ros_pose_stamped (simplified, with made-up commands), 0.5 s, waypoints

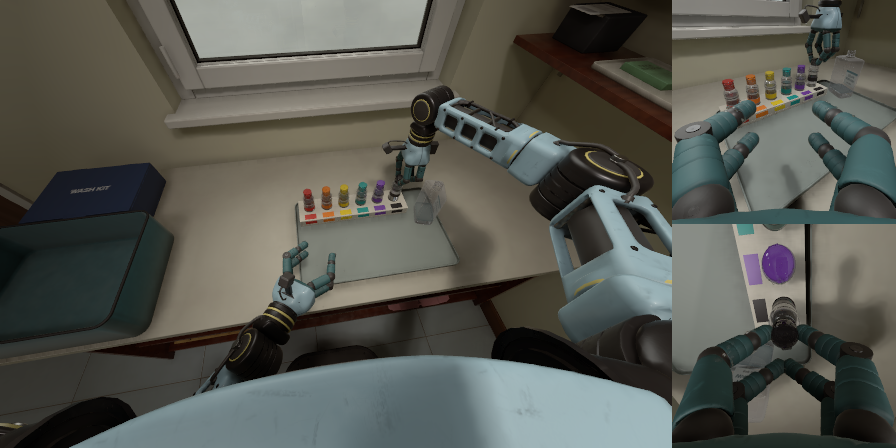R 579 -290 121, 1 0 -100, 100 -8 1, 18, tips 19 -16 130, 19 18 131, -19 5 127, -19 -5 127. L 348 0 141, 83 -53 -16, -54 -84 0, 52, tips 19 34 131, 19 -34 131, -19 -34 131, -19 34 131. Base. Head -8 56. Camera 123 -11 606, 55 -8 -83, -14 -99 0
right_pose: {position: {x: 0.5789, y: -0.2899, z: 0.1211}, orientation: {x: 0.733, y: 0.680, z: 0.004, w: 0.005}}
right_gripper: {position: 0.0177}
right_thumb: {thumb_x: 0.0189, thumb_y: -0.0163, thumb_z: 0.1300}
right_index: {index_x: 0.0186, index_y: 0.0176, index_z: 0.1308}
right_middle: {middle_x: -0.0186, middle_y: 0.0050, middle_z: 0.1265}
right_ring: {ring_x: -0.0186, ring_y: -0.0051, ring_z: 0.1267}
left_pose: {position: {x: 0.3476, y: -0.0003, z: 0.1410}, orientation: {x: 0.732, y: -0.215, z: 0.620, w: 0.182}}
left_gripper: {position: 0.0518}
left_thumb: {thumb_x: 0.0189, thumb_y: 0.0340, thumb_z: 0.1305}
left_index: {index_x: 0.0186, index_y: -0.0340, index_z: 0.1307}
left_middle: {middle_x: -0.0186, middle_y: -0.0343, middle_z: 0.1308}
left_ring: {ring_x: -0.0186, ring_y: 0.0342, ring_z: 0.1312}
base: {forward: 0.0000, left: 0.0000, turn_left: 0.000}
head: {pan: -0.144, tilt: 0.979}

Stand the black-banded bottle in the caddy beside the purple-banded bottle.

right_pose: {position: {x: 0.5789, y: -0.2899, z: 0.1071}, orientation: {x: 0.733, y: 0.680, z: 0.005, w: 0.005}}
right_gripper: {position: 0.0032}
right_thumb: {thumb_x: 0.0189, thumb_y: 0.0058, thumb_z: 0.1199}
right_index: {index_x: 0.0176, index_y: -0.0183, index_z: 0.1089}
right_middle: {middle_x: -0.0186, middle_y: -0.0166, middle_z: 0.1126}
right_ring: {ring_x: -0.0186, ring_y: 0.0165, ring_z: 0.1126}
left_pose: {position: {x: 0.3469, y: -0.0008, z: 0.1414}, orientation: {x: 0.732, y: -0.212, z: 0.622, w: 0.180}}
left_gripper: {position: 0.0522}
left_index: {index_x: 0.0186, index_y: -0.0343, index_z: 0.1307}
left_middle: {middle_x: -0.0186, middle_y: -0.0342, middle_z: 0.1308}
left_ring: {ring_x: -0.0186, ring_y: 0.0341, ring_z: 0.1313}
base: {forward: -0.0002, left: -0.0002, turn_left: 0.000}
head: {pan: -0.150, tilt: 0.974}
